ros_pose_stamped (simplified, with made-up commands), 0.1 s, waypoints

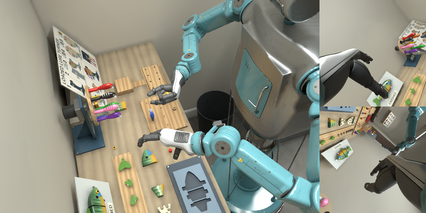R 489 -64 303, 100 1 -7, 0 99 14, 17, tips 15 25 124, 15 69 126, 6 43 74. L 536 186 361, 45 -25 -86, -74 43 -51, 96, tips 15 12 123, 21 -106 124, 4 -106 125. Base. Camera 622 674 1182, -13 -61 -78, -95 30 -8
right_pose: {position: {x: 0.4886, y: -0.0638, z: 0.3029}, orientation: {x: 0.051, y: 0.729, z: 0.051, w: 0.681}}
right_gripper: {position: 0.0166}
right_thumb: {thumb_x: 0.0152, thumb_y: 0.0245, thumb_z: 0.1240}
right_index: {index_x: 0.0151, index_y: 0.0689, index_z: 0.1256}
right_middle: {middle_x: 0.0062, middle_y: 0.0433, middle_z: 0.0737}
left_pose: {position: {x: 0.5357, y: 0.1861, z: 0.3615}, orientation: {x: -0.480, y: 0.836, z: -0.228, w: 0.139}}
left_gripper: {position: 0.0960}
left_thumb: {thumb_x: 0.0152, thumb_y: 0.0120, thumb_z: 0.1231}
left_index: {index_x: 0.0212, index_y: -0.1057, index_z: 0.1242}
left_middle: {middle_x: 0.0041, middle_y: -0.1062, middle_z: 0.1253}
base: {forward: 0.0000, left: 0.0000, turn_left: 0.000}

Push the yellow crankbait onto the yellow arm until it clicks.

right_pose: {position: {x: 0.4900, y: -0.0678, z: 0.3014}, orientation: {x: 0.061, y: 0.739, z: 0.054, w: 0.668}}
right_gripper: {position: 0.0173}
right_thumb: {thumb_x: 0.0156, thumb_y: 0.0246, thumb_z: 0.1240}
right_index: {index_x: 0.0149, index_y: 0.0685, index_z: 0.1256}
right_middle: {middle_x: 0.0058, middle_y: 0.0434, middle_z: 0.0731}
left_pose: {position: {x: 0.5345, y: 0.1860, z: 0.3619}, orientation: {x: -0.480, y: 0.836, z: -0.226, w: 0.138}}
base: {forward: 0.0001, left: -0.0002, turn_left: 0.000}
